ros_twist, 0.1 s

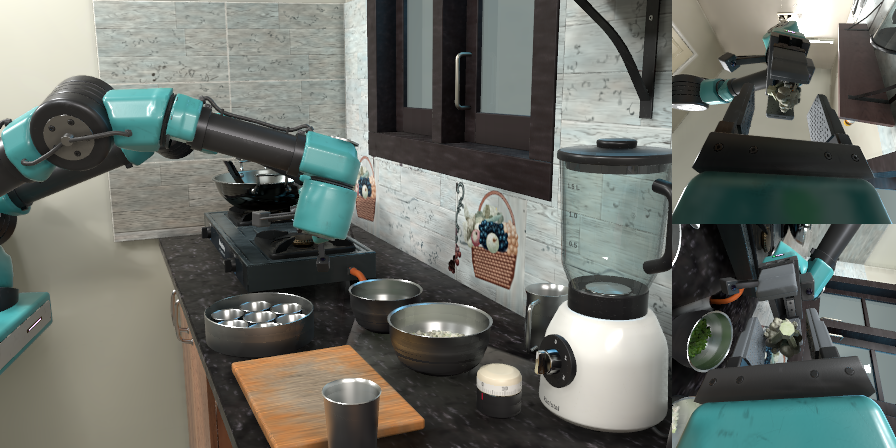R 764 -128 237, -1 98 -19, -26 19 95, 50. L 764 -102 232, 1 -98 19, 97 6 26, 66. Camera 725 -1323 465, 6 98 -20, 100 -6 -2

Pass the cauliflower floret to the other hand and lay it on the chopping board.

right_twist: {linear: {x: -0.019, y: -0.166, z: -0.050}, angular: {x: -0.65, y: 0.01, z: 0.00}}
right_gripper: {position: 0.050}
left_twist: {linear: {x: -0.001, y: 0.120, z: 0.108}, angular: {x: 0.00, y: 0.00, z: 0.00}}
left_gripper: {position: 0.066}
